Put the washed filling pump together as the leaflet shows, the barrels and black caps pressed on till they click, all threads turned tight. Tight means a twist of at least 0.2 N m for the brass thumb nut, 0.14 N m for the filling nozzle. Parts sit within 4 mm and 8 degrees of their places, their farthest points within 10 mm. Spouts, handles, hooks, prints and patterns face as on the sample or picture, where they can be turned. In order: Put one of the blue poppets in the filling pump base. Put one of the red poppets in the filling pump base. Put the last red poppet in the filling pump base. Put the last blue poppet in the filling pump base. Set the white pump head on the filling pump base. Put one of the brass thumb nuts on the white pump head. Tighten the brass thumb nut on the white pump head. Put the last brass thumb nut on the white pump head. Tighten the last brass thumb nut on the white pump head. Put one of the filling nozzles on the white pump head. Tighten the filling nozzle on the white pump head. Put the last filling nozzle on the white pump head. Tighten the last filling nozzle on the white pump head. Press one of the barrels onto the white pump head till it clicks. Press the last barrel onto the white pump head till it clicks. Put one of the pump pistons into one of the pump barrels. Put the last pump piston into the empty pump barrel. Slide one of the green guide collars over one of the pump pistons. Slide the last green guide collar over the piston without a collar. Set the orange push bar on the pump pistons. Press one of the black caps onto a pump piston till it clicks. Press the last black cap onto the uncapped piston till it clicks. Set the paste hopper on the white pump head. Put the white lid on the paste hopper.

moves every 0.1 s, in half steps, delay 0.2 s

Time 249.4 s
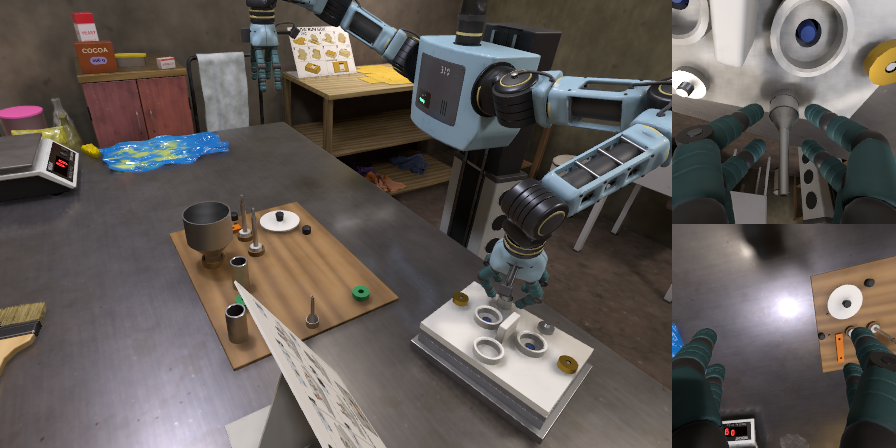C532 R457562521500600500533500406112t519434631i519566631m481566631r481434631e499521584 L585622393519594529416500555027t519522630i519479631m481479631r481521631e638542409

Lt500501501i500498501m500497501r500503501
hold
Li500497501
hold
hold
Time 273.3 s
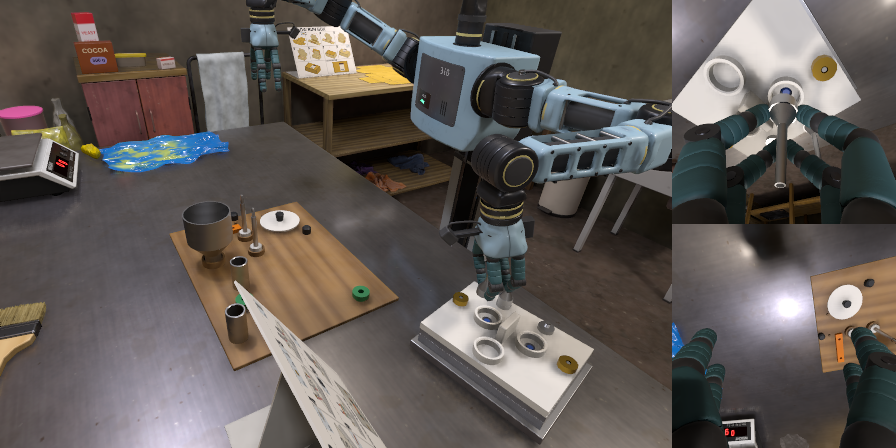C532 R457562521500600500533500406112t519434631i519566631m481566631r481434631e499521584 L577607379520598500493501600019t518517630i519482631m481494630r481505630e637550408

L613514497500456498500
L594538497500456498500
L563558500500462498500e524502525
L536564501500470500500e512508513
L514546502500482500500
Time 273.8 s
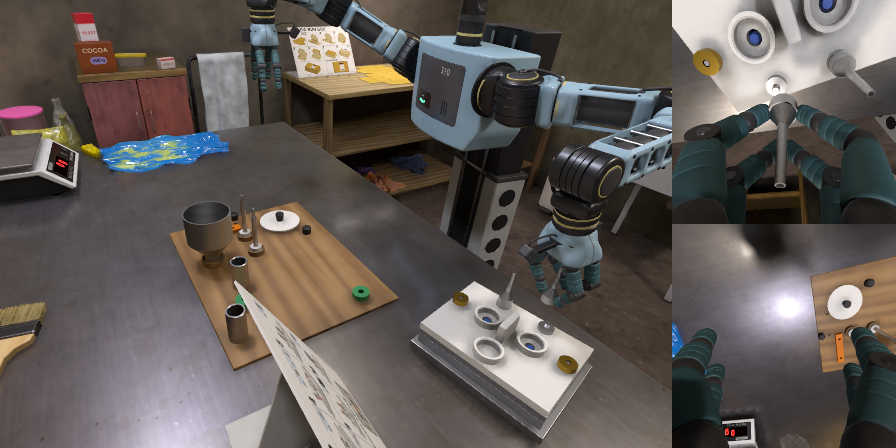C532 R457562521500600500534500406112t519434631i519566631m481566631r481434631e499521584 L600612378520598507462501592019t518516630i519482631m481494630r481505630e650548419

hold
hold
L501498504
hold
hold
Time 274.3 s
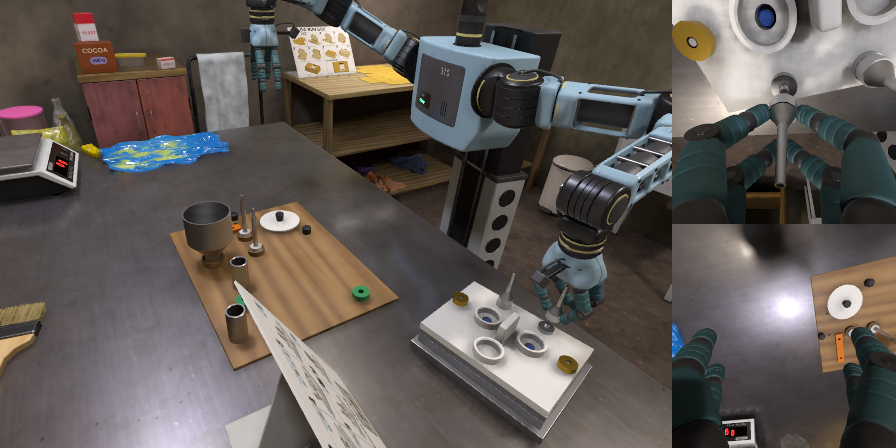C532 R457562521500600500533500406112t519434631i519566631m481566631r481434631e499521584 L602618378519598509454501589019t518517630i519482631m481494630r481505630e651549420

L498502500498500500500
L496504499
L492508499
L492508499
L494508499
L498510500498500502500
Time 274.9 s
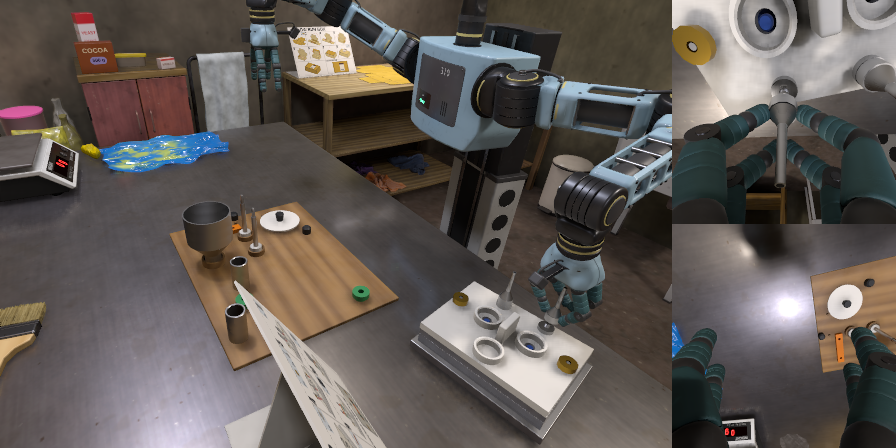C532 R457562521500600500533500406112t519434631i519566631m481566631r481434631e499521584 L601619378519598508455501589019t518517630i519482631m481494630r481505630e650549419

L500512502
L501512504
L500510502
L503508504t500486495i500524489
L502498502
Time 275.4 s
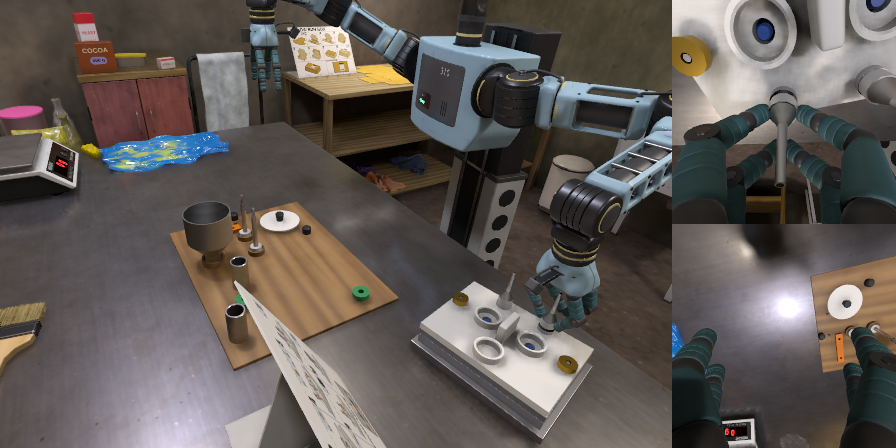C532 R457562521500600500533500406112t519434631i519566631m481566631r481434631e499521584 L600622377518598507454502589018t518516630i519482631m481494630r481505630e649549418

hold
L500498502
hold
hold
hold
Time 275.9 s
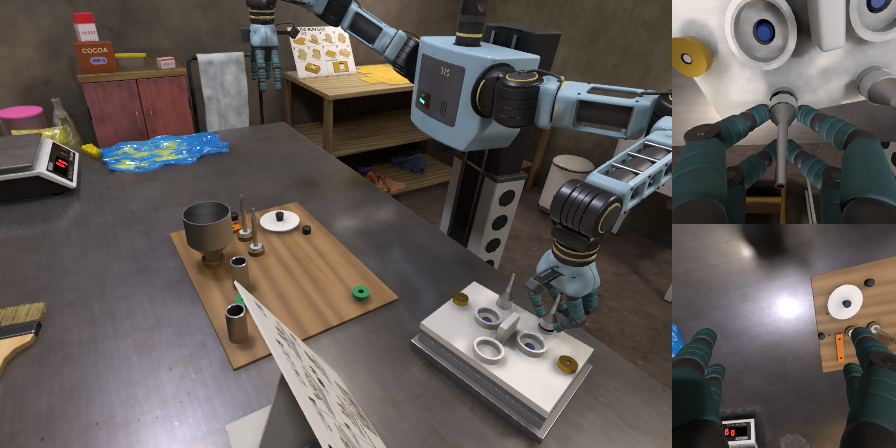C532 R457562521500600500534500406112t519434631i519566631m481566631r481434631e499521584 L600622377518598508454502589019t518517630i519482630m481494630r481505630e649549418

L500498502t500492498i500514495m500512494r500488494
L500496502t500499500i500501500m500501500r500499500
Lt500502500i500498500m500498500r500502500
Lt500504500i500496500m500496500r500504500
Lt500505500i500495500m500491500r500510500
Lt500505500i500495500m500488500r500513500
Lt500501500i500499500
Lt500498500i500503500r500507500
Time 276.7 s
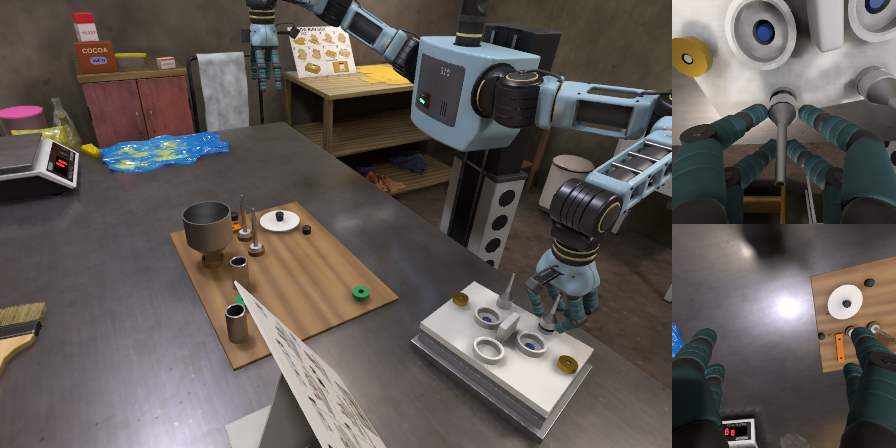C532 R457562521500600500533500406112t519434631i519566631m481566631r481434631e499521584 L600621377518598508454502589029t518522631i519477631m481488631r481512631e649549418

L500498502503500494500t500498500m500497500
L500498500508500487500
L498496500513500480500
L496496499515500476500
L496496499515500476500
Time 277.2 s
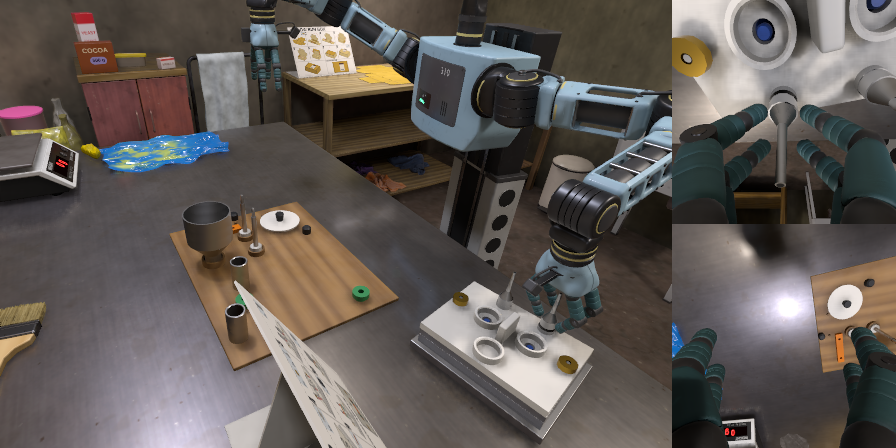C532 R457562521500600500533500406112t519434631i519566631m481566631r481434631e499521584 L600621377523597511455501589026t518521631i519479631m481479631r481521631e646549415

L498498498511500478500
L503498495506500487500
L511498490
L527498490
L538498497t500499500
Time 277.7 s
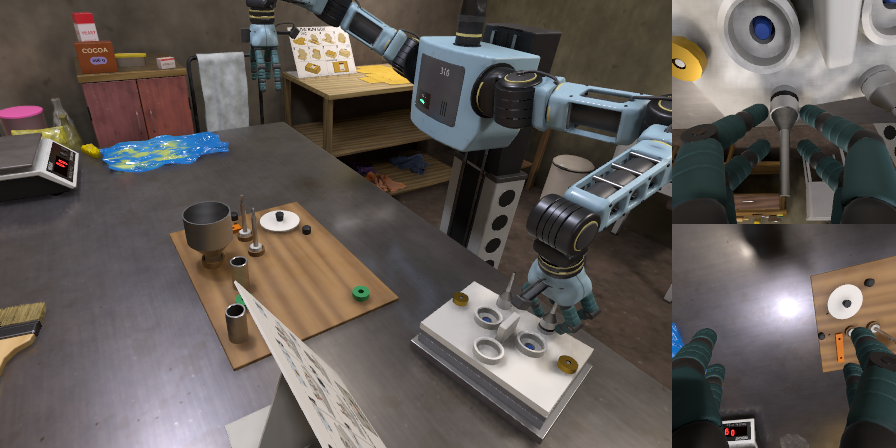C532 R457562521500600500533500406112t519434631i519566631m481566631r481434631e499521584 L600621376537591519454500589027t518522631i519479631m481479631r481521631e639549409

L520500528t500496500
L491500554t500494499e516502512
L469500539
L464498503t500499500
L458498486t500501500
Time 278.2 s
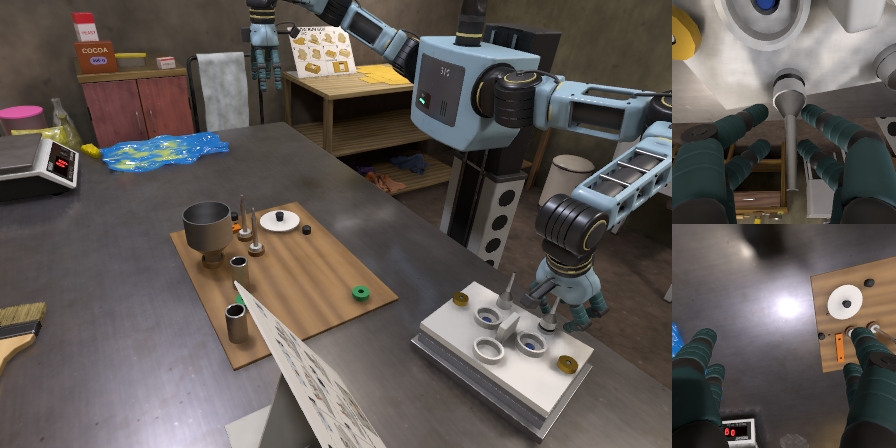C532 R457561521500600500534500406112t519434631i519566631m481566631r481434631e499521584 L602621380537591519455500589026t518521631i519479631m481479631r481521631e642549411

L453498484
L477500467i500508498
L511498448i500511498
L534498467500500500500
L539498505i500501500
